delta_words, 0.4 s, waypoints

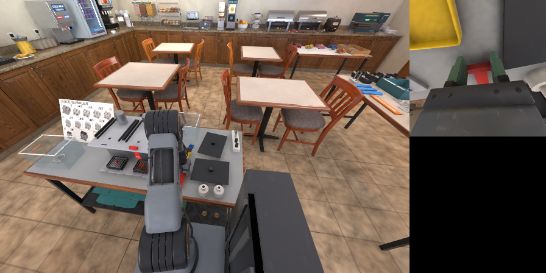R -127 767 513, 5 100 -1, 98 -5 -21, 45. Base. Head -83 43. Camera 1530, 0 68 73, 100 0 0

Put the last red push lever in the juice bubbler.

R left 61 up 147 near 4 tipaway 13 cw 1 tipright 3 close 10 B500500500
